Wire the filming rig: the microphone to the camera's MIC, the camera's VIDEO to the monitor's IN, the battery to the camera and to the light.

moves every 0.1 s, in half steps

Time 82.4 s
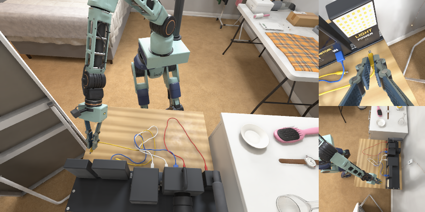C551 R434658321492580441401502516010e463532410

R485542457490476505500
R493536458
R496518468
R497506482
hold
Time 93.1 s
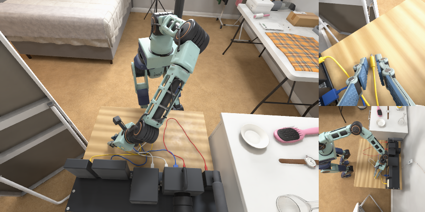C551 R454667329443579523537500593020e531563377

R496512498500506502500
R490524499502510504500
R490528499502510506500
R494528498500508504500
R500524498500504502500
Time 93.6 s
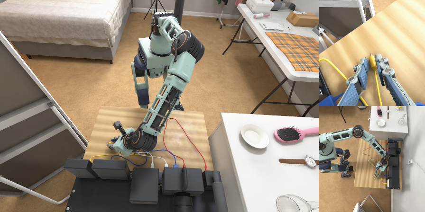C551 R452674329442577528544500590020e529572375

R500520500
hold
R500504500
R500500500
R500500500500500500480
hold
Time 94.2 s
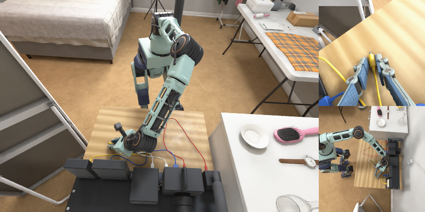C551 R452676329442576529544500590017e528574374

hold
hold
hold
hold
hold
hold
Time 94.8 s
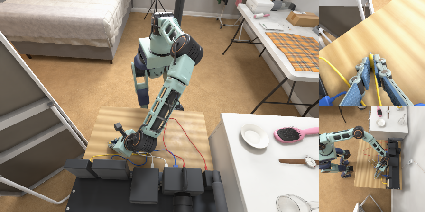C551 R452676329442576528544500590011e528574374

R502480500
R506460498500496500500
R512444495498480500500
R517440493498460502500
R525444492498444504500e560412550
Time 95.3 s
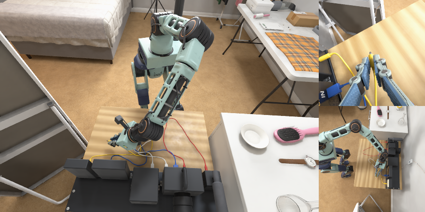C551 R455663328437576515525502597011e535562379

R530458494498436504500
R536472493500432504500
R541478491502432506500
R543484489502432506500
R545490488502432504500
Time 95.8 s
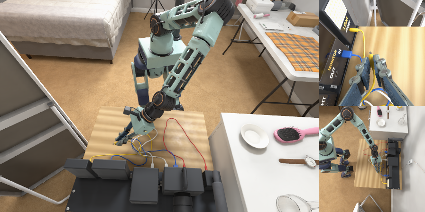C551 R466657325438574474462501592011e549546393

R545494490502432504500
R547498490502432504500
R549500488500432504500
R549500488500432502500
R549502486498432500500e514520497
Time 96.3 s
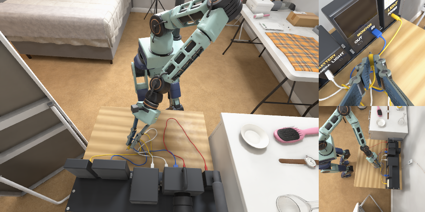C551 R479656322463572442414497551011e558544399

R549506482496432500500
R546516474492432499500
R539524465492438497500
R523534458494458496500
R509538455e479548463
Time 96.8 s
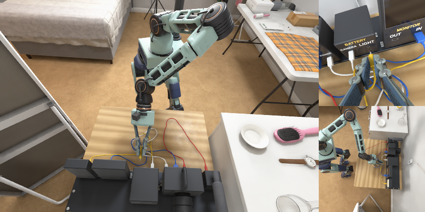C551 R488662314498569428400500503011e553555390

R501528462498496498500e492536479
R500514474
R499504486500500500500
hold
hold
hold
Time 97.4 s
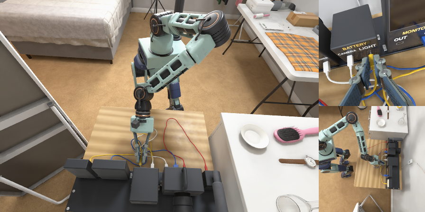C551 R488665310498569428400500503011e552560387

R502504498502498500500
R504508496504498500500
R504506494
R501502492
R499500490
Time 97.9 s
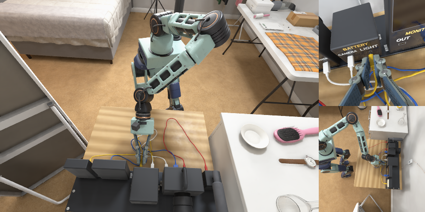C551 R489667308499570429400500502011e551560386

R499500490
R499500490
R499500488
hold
hold
hold
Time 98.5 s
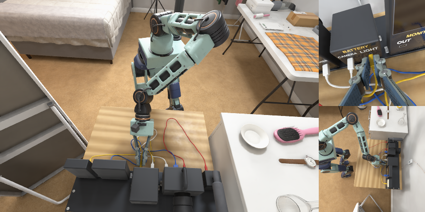C551 R489666307499571429400501501011e550559386

R499500486
R500498478
R500498474
R500498474
hold
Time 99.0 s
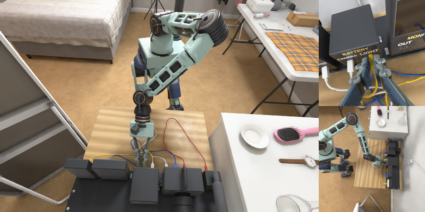C551 R489667305499572430400500502011e549559386

R500496480
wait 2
R499498488
R500498496e508512499
R500498500
R500498502
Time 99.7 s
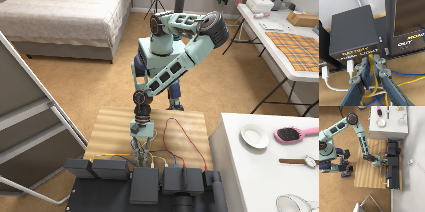C551 R489667305499571429400501502011e550560386

hold
hold
R500498500500500500510
R500498500500500500507
hold
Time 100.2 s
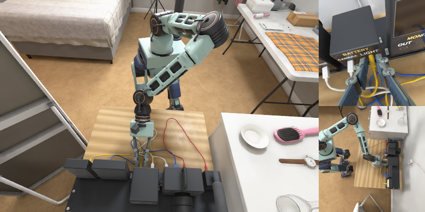C551 R489666305499571429400501502018e550560386

hold
hold
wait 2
R501484514
R502466532
R504444550504500500500e509442533
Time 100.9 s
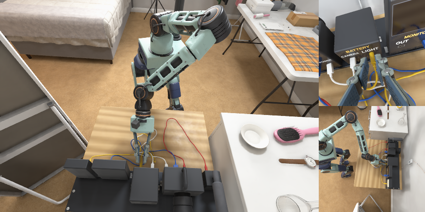C551 R489662310499571429400500502018e551556388

R503432564508500499540e508424546
R506426572510500499540
R506422576512500499540
R506422576512498499532e486400579
R506424574512498499500e485406587
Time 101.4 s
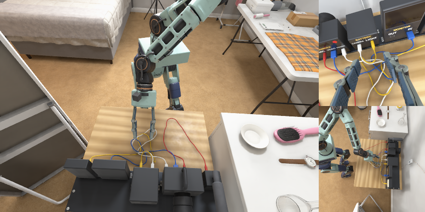C551 R491641330500577436400500501060e550532404

R507434566
R506446554504500500500
R503462536
R502476522
R501488510
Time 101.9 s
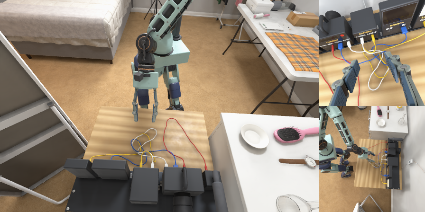C551 R492629341500578438400500501060e546516422

hold
hold
hold
R511512487500500500461
R526526472e526528476
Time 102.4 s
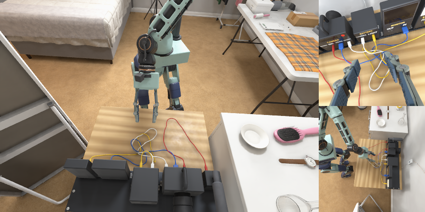C551 R494631339500579438400501501052e546517422

R542540453500496500500e537544461
R552546440500492500500e538552453
R557552435500490500500e536558451
R561556433500488500500e532560451
R557558429500488500500e526564452
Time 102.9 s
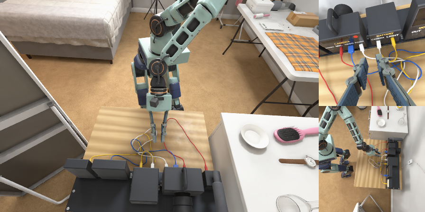C551 R508645322505579439400500493021e556531410

R551560430498488500500
R539556437498492500500
R526546448
R513532463
R504522478
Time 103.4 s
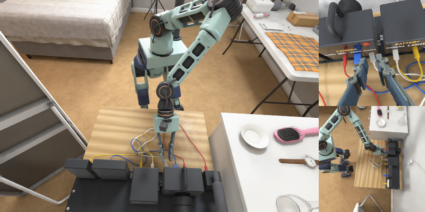C551 R516658308508579439401500488021e558545400

R499510490
R500502496
Re506504500
hold
hold
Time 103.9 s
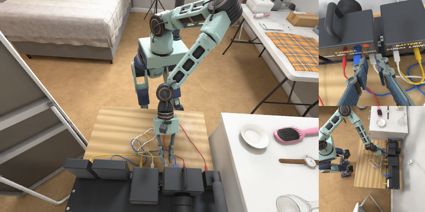C551 R516658307508579439401501488021e559547398

R501512492500498500500
R503522484
R503528484500498500500
R503526490
R502522496
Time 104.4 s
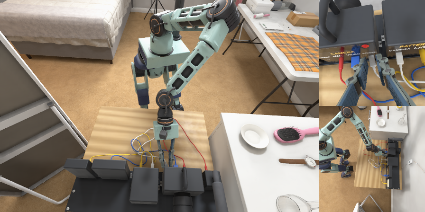C551 R516664305509579439401501487021e558551395

R502516498
R500508500
hold
R500500500
R500500500500500500479
hold
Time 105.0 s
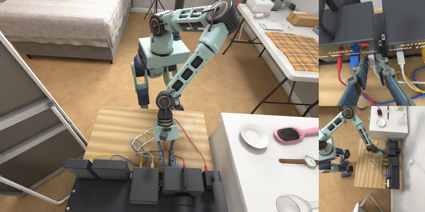C551 R517666304509579439401501487018e559553394

hold
hold
hold
hold
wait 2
R502500500500510500500
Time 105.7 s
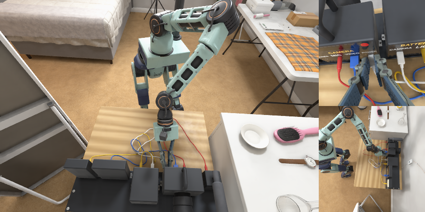C551 R516666304509579439401501487013e559553394

R504500500500518500500e519502515
R506500500500522500500
R506500500500520500500
R504500498500512500500
hold
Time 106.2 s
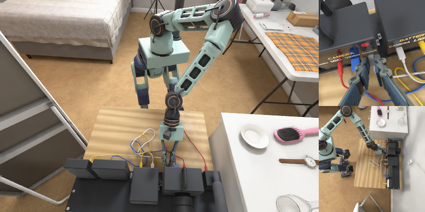C551 R518666304498579438400500503013e563552398

hold
R499498492
R499498484
R498498480
R500496476
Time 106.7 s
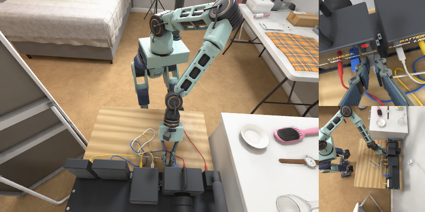C551 R518666304498580440400500503013e561551397

hold
hold
R499498488
R500498496
R500500498
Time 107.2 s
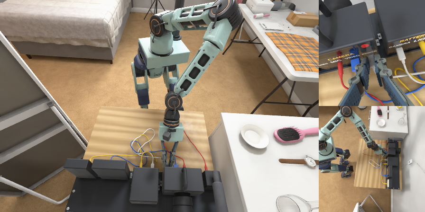C551 R518666304498579439400500503013e561551397

R500500500
hold
hold
R500498500500502500510
R500498498500502500507
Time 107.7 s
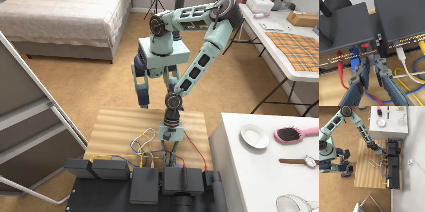C551 R518666304498579439400500504014e562552398

hold
hold
hold
hold
hold
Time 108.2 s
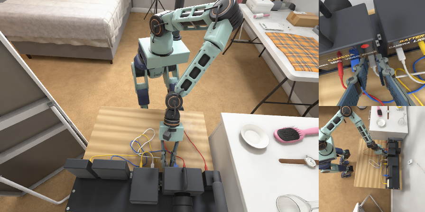C551 R518666304498579439400500504020e562552398

hold
R501484516
R500466532e508468527
R498444550e507448544
R497432564500500500540e498430556
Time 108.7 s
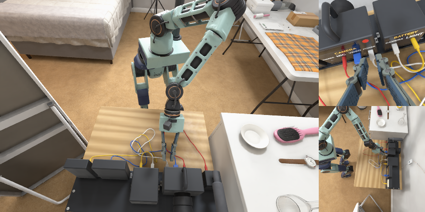C551 R518657312498579438400500504020e563545403

R494424573e489416567
R490422575e477412572
R488422575e466410579
R486424575e452412584
R487436567502500500500e446422578
